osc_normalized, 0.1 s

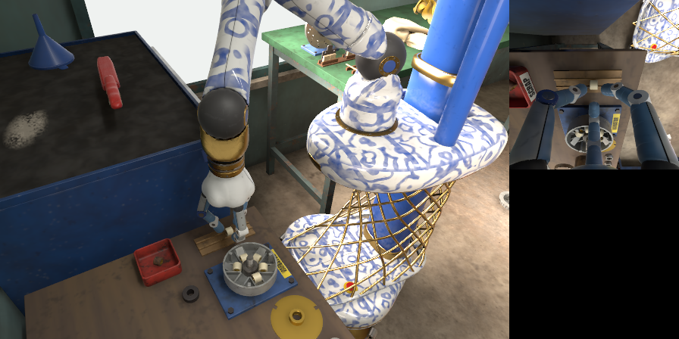R 505 197 838, 0 0 -100, -91 41 0, 26, tips 0 -21 147, 18 10 147, -19 11 147. Camera 634 645 1366, -29 -71 -64, -93 37 0

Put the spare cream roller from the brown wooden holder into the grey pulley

[-0.002, 0.001, -0.020, 0.000, 0.000, 0.000, 0.64, 0.000, 0.000, 0.000, 0.000, 0.000, 0.000, 0.000, 0.000, 0.000]
